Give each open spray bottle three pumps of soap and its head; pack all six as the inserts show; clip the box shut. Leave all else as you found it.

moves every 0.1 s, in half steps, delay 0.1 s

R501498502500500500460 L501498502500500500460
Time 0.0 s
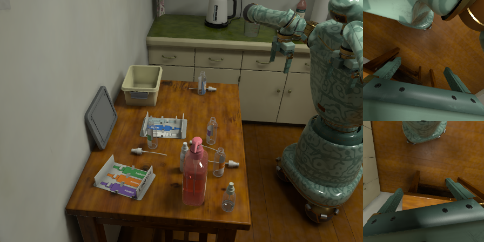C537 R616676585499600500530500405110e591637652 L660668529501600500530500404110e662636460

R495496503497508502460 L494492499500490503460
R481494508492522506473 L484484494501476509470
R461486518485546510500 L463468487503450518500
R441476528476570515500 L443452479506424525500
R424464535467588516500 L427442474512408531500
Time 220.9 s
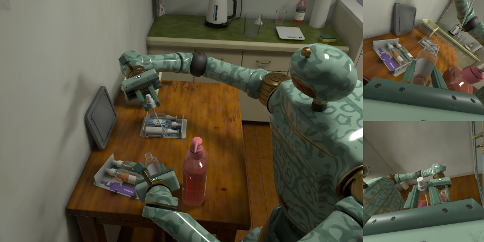C537 R483633439538513409410525466025e519645529 L483679421487536592593472524037e550675333

hold
hold
hold
R491498484
R480498465
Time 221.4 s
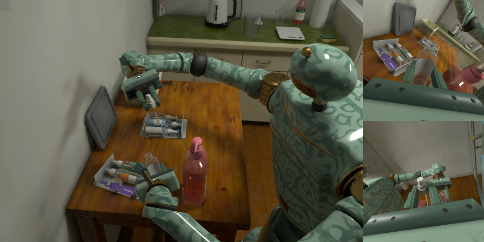C537 R483633439538512408409525466025e519645530 L484679421487536592593472524037e550675333

R468500444
R458500431
R457498430
R461498435
R472500454
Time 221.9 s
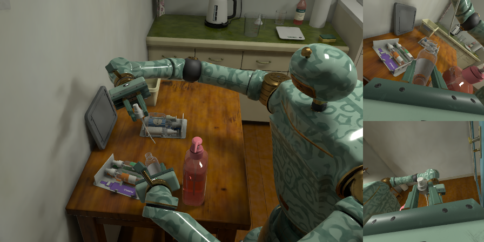C537 R474632425539512409410525465025e511644515 L483679421487536592593472524037e550675333

R483502470
R492500486
hold
hold
hold
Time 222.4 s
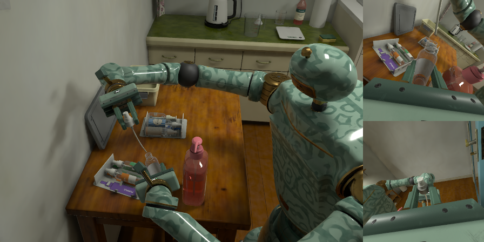C537 R470633417538512408409525466025e508644506 L484679421487536592593472524037e550675333

hold
hold
hold
R504506502
R504514502
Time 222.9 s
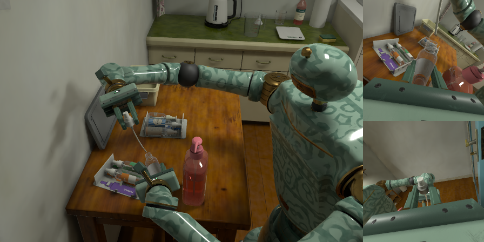C537 R470633417538512408409525466025e508644506 L484679421487536592593472524037e550675333

R505518507502500499500
R509522509
R515530507
R520542500
R526558496e510526525
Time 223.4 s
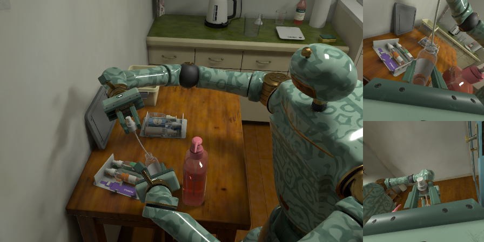C537 R471638419538513408409526466025e509647509 L484679421487536592593472524037e550675333

R531568495
R531562495
R525550497
R513528498501498502500
hold
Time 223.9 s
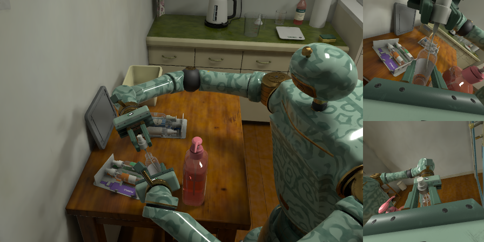C537 R478654418538513408409526466025e512655515 L483679421487536592593472524037e550674333

hold
hold
hold
hold
hold
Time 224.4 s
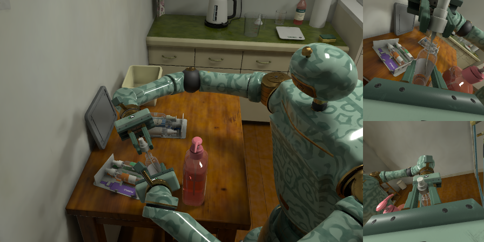C537 R478655418538513409410526466025e512655515 L484679421487536592593472524037e550674333

R507504500497502510500
R512510499494504519500
R513514498495504523500
R512514499497504520500
R509512499498502514500
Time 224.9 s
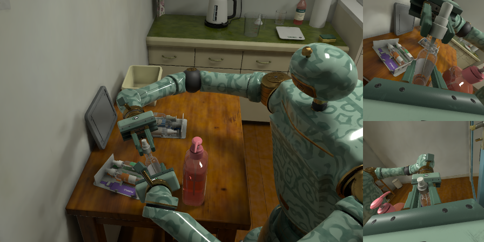C537 R480657417535514407407515467025e513657518 L484679421487536592593472524037e550674333

R504508499
R499504498500500503500
R493504497
R493506497502506496500 L500498500500494500500
R496506498503512490500 L500498500497488502500
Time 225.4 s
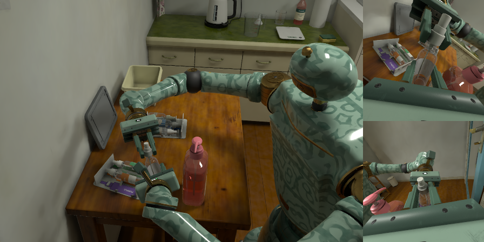C537 R480659417533515407406508468025e514658519 L483679421487536592593472524037e550674333

R499506498504518492500 L500496500493484505500
R500504500504524495500 L500494500492480503500
R500502500504526495500 L500494500492476503500
R498500501504528495500 L499498498492474506500
R497500500504528495500 L498498497492474506500e508498484
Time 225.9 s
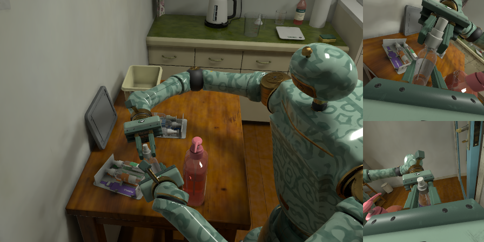C537 R480660416519516403403515483025e517658524 L483679421473541587588475540037e552674329

R498500501505526497500 L499498498492474503500
R498500501505522494500 L500498500492478503500
R502500499506514491500 L500498500495486503500
R503504498505500487500 L503498500498498501500
R506506498506490484500 L502498503500506500500
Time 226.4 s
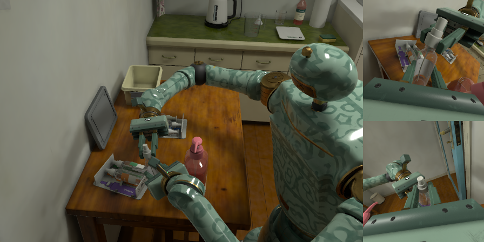C537 R480660417502520402402522503024e520655530 L482679421455544578580480557036e554673326

R506506498503486488500 L502498503502512499500
R506504498503486493500 L504498502504512499500
R506502498499488496500 L503496500504510499500
R504500499499490498500 L503496500503508500500
R504500499500498500500e499492498 L501496502500502500500
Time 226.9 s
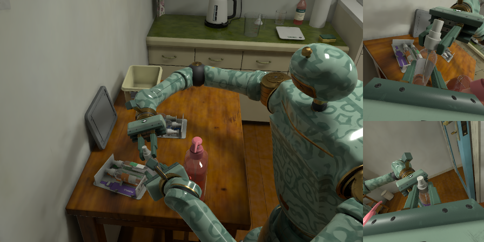C537 R480661416512521403405530494025e518656527 L482679421462543582583478551036e553673327

R504500499503506500500 L502496499498494501500
R504500499
R503502500502502499500 L500498500498496501500
hold
hold
